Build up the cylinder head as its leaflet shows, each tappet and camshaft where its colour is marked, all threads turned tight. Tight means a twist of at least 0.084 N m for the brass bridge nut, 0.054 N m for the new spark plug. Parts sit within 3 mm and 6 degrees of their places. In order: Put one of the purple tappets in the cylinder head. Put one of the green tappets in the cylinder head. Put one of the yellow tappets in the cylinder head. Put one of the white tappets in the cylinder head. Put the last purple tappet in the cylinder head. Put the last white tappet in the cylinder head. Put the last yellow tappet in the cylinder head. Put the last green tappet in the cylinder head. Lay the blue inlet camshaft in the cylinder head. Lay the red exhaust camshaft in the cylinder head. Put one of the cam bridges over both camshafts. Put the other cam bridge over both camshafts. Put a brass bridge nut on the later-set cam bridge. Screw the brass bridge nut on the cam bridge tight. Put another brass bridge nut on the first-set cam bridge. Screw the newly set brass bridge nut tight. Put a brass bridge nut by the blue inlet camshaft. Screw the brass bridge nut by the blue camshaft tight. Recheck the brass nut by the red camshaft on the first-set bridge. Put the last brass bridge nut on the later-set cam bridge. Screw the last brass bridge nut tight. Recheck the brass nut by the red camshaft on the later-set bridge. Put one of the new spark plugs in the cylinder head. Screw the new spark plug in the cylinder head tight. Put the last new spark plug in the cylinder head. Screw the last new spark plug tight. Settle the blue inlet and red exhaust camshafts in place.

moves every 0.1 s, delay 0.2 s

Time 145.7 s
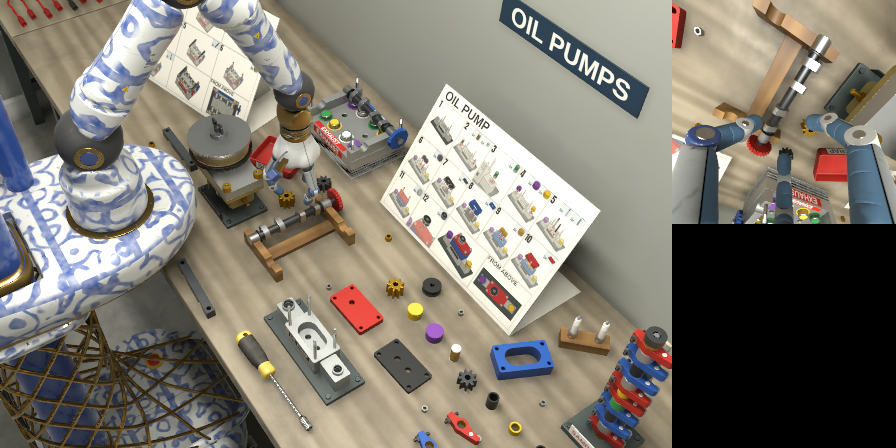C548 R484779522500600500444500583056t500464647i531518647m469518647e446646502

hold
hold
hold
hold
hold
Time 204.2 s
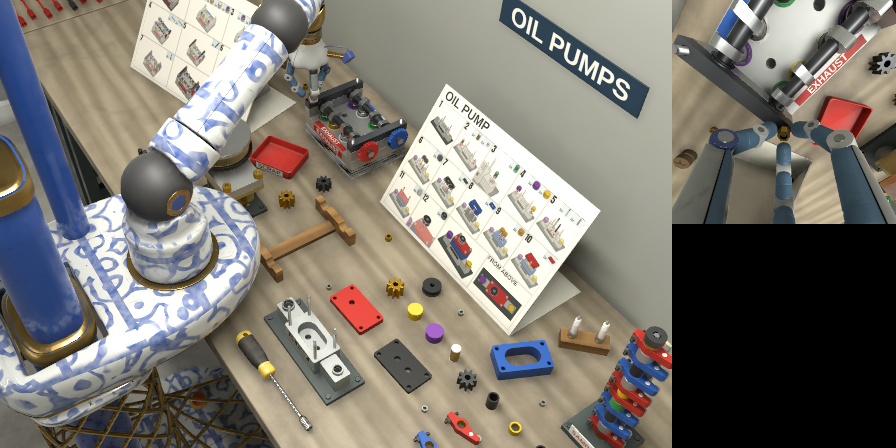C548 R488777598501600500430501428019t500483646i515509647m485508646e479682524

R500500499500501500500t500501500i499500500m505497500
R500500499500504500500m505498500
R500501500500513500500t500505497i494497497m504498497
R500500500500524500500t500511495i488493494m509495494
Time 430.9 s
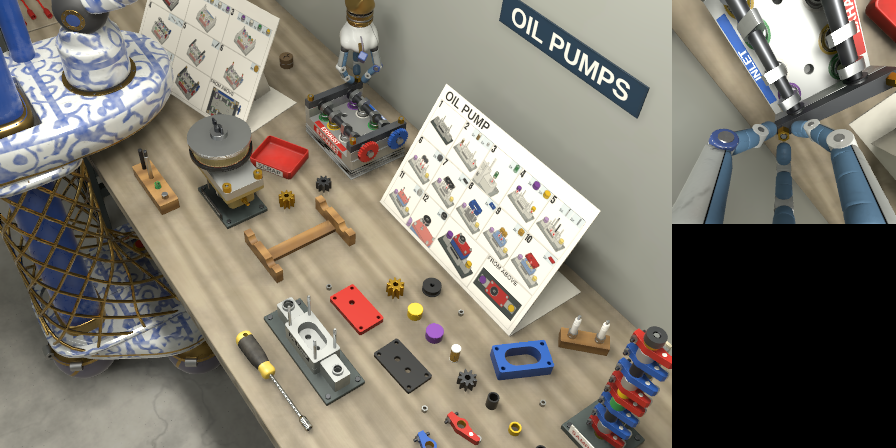C548 R515777615500600500406500534020t500482647i516509647m484509647e447678588

R500502500500481500500
R500501500500490500500
hold
hold
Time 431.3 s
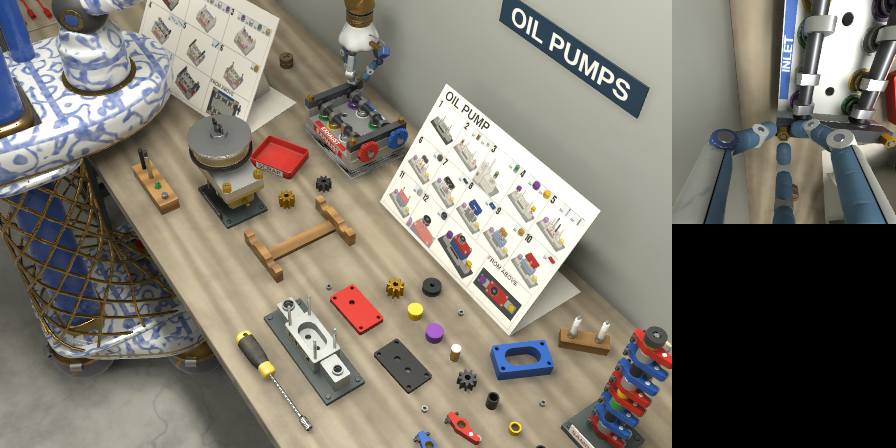C548 R515778615500600500401500484020t500482647i516509647m484509647e448679585

R500499500500499500500t500503500i497499500m503499500
Rt500505500i495498500m505497500
R500500500500499500500
Rt500505500i495497500m505497500
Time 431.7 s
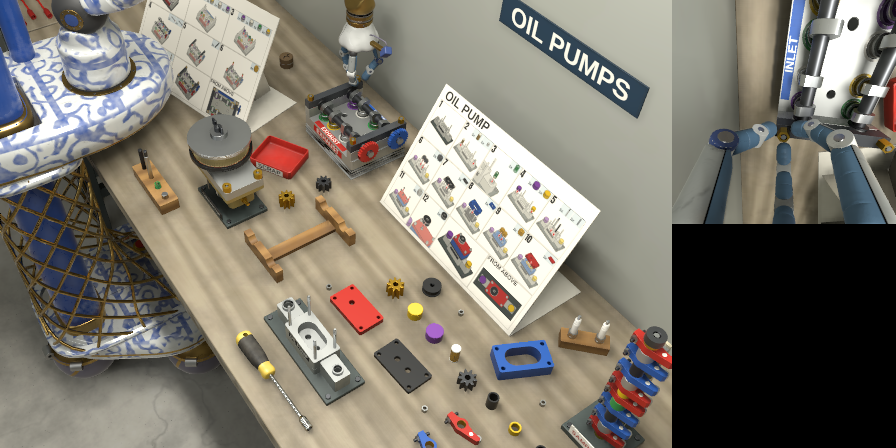C548 R515778615500600500402500480020t500482647i516509647m484509647e448679585

Rt500501500i495497500m505497500
R499500500500503500500i497498500m501500500
R499500500500513500500t500505497i493496496m507496496
R500500500500524500500t500511495i488493492m513493492
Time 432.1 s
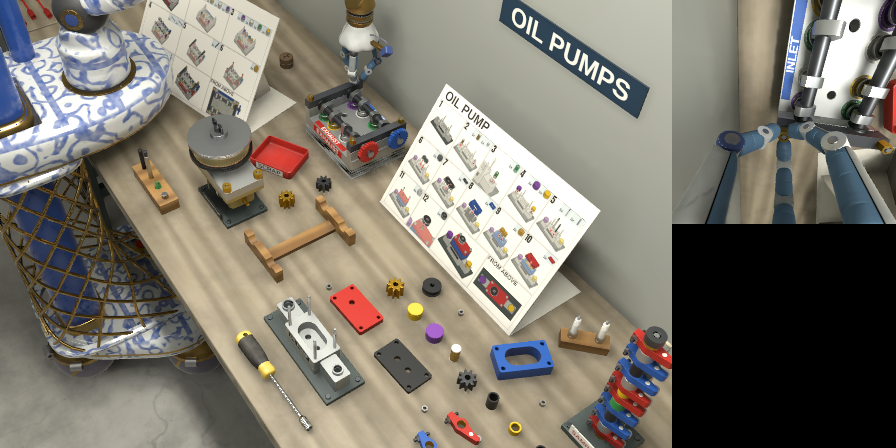C548 R515778615500600500402500479010t500487647i511507648m489506648e448679585

R500500500500537500500t500515492i483491488m517490488
R500500500500547500500t500514493m516490489
R500499500500550500500
R500499500500551500500i484492490m515490490
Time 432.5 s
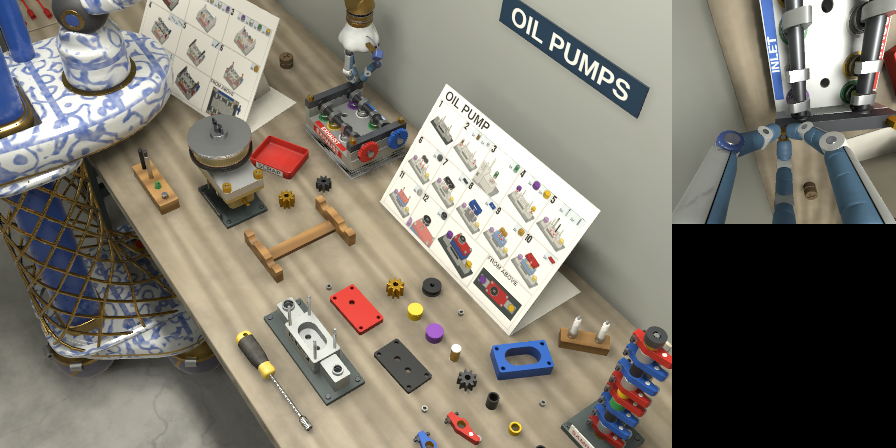C548 R515778615500600500401500515008t500487646i510505647m490506647e448678587

R500499500500551500500
R500499500499551500500
R500499499499550500500
R499499499500551500500
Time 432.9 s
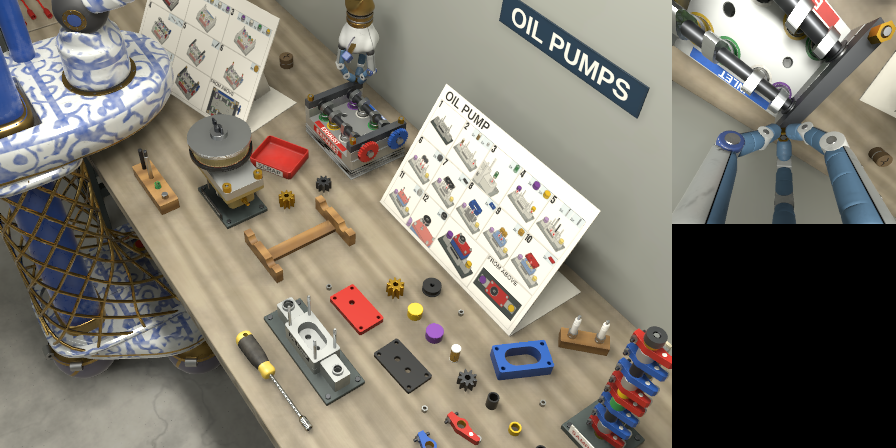C548 R515778615500600501440500580007t500488646i510505646m490506646e447676592

R499499500500551500500
R500499500500550500500
R500499500500550500500
R499499500500550500500
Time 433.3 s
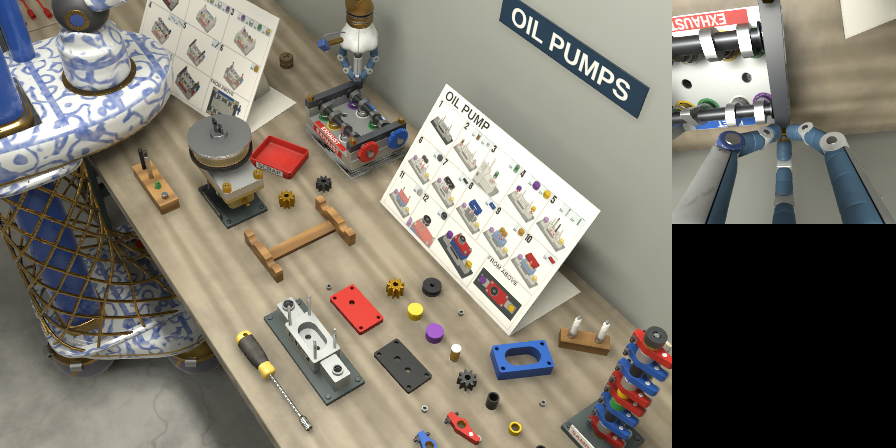C548 R515778615500600500514500599007t500488646i510506646m490506647e446675597

R499499499500551501500
R500499499500551501500
R500499500499551500500
R499499500499551500500t500512494m515488490
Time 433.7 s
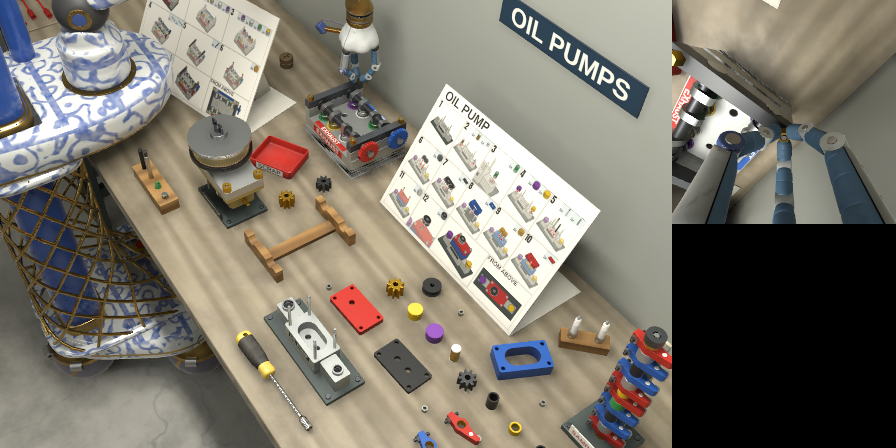C548 R515778614500600501580499560007t500488646i510506647m490506647e445675602

R499499500500550500500
R500499500500549500500
R500499500500539500500
R499499500500526500500
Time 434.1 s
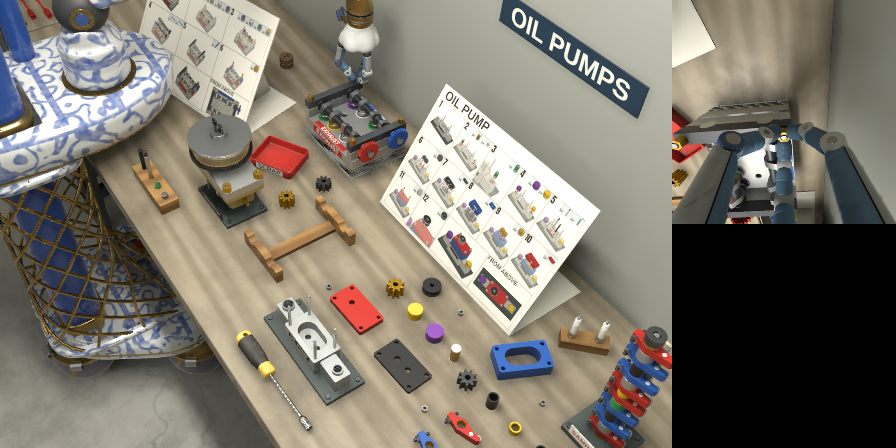C548 R515778614500600500599500487007t500488646i510506646m490506647e444675608

R499499500500513500500
R499499500500504500500
hold
hold
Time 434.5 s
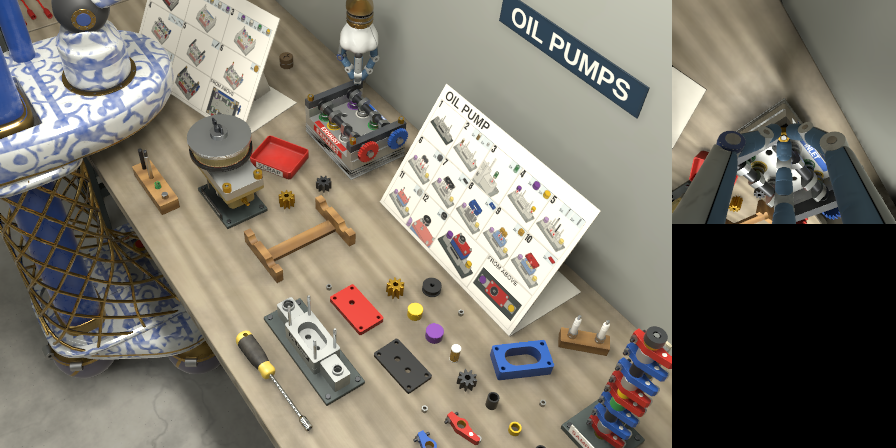C548 R515778614501600500585500447007t500488646i510506647m490506646e443676611

R499499500500499500500t500506497i491496495m508494495
R499499500500496500500t500501500i499500500m501500500
R500499500500489500500t500499500i501500500m499500500
R500499500500480500500t500498500i501500500m499501500
R500499500500465500500t500498499i502500499m498501499
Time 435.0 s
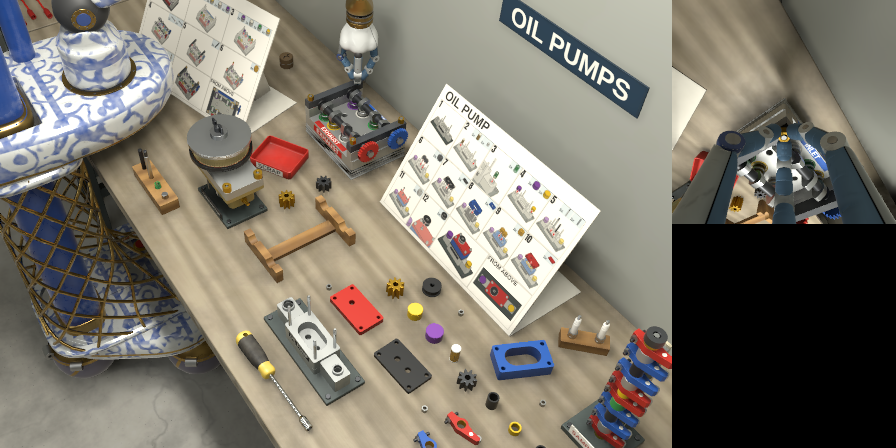C548 R515778614501600500585500448008t500488647i511506647m490506647e443676611

R500498500500451500500t500497499i502501499m498501499
R500498500500445500500t500496500i504502499m496503499
R500499500500444500500
R500500500500444500500m498502500
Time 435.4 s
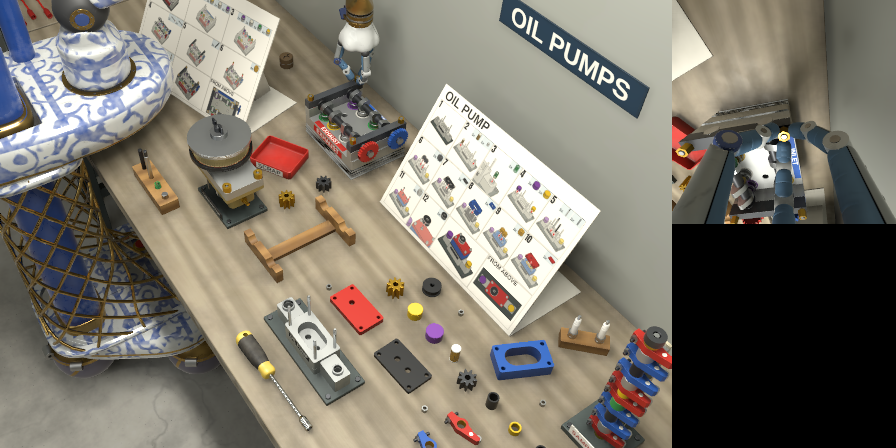C548 R515778614501600500600500497014t500485646i513507647m487507647e444675607

R500500500500444500500
R499500500500444500500
R499500500500446500500m500499500
R500501500500457500500
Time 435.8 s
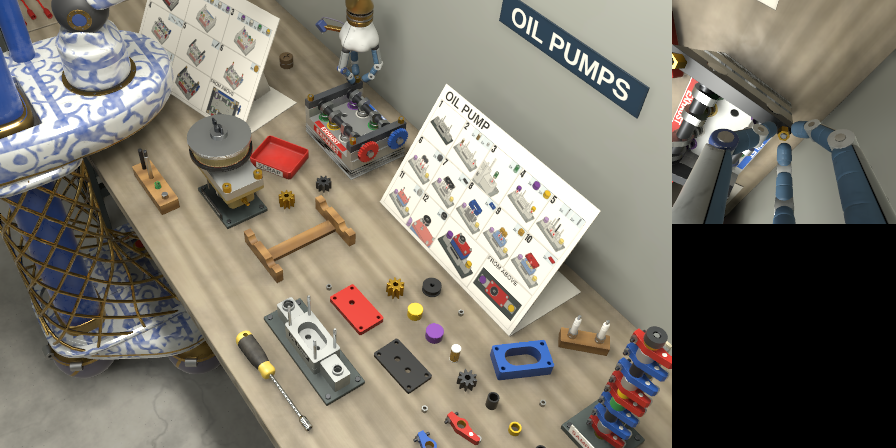C548 R515777614501600500567500574021t500482646i516509646m484510646e445675601

R500502500500469501500
R500501500500481500500
R500500499501490500500
hold
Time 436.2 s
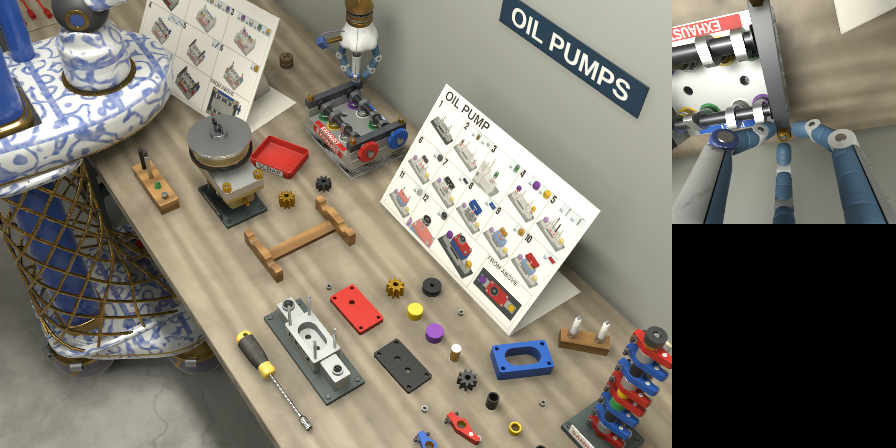C548 R515778615500600500507500600021t500482647i516509646m484509646e446675597

R500500500500499500500
hold
hold
Rt500503500i498499500m501499500
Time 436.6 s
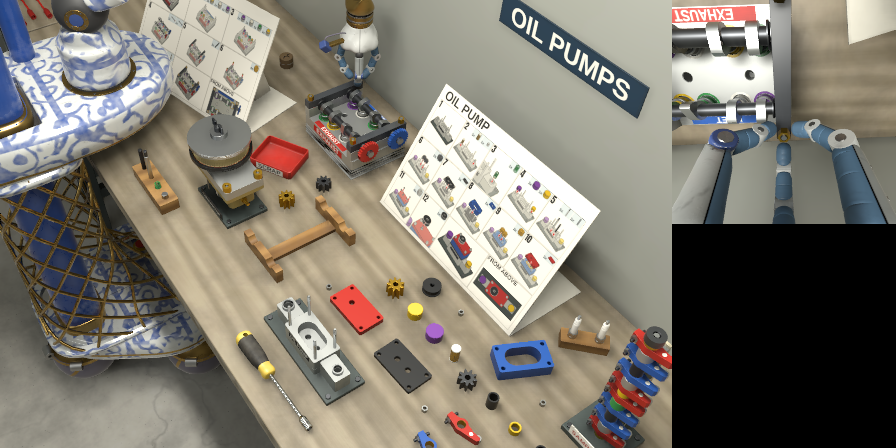C548 R515778614500600501497499600021t500482647i516509646m484509646e446675596

Rt500505500i496498500m503498500
Rt500505500
Rt500505500i496498500m504498500
Rt500505500i496498500m504498500
Rt500500499i496498500
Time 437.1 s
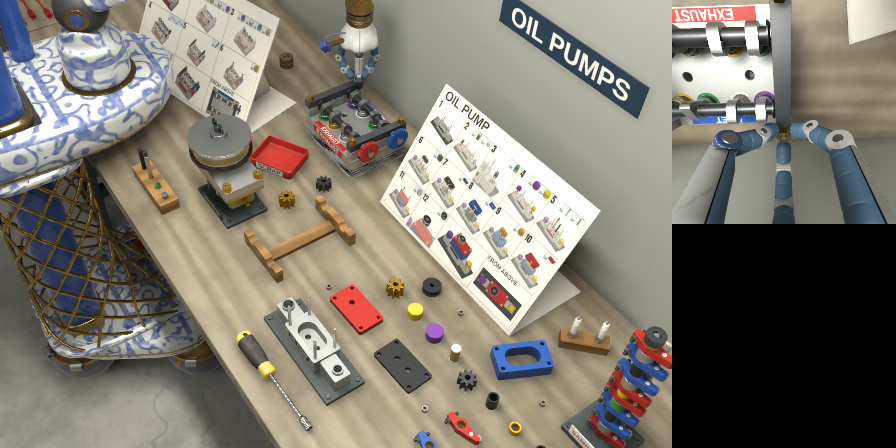C548 R515778614500600500497500600014t500486647i514508646m486508646e446675596

Rt500499499i496498500m499501500
Rt500511495i488493493m512493493
Rt500522488i477486482m524486482
Rt500524487i475486480m526485481
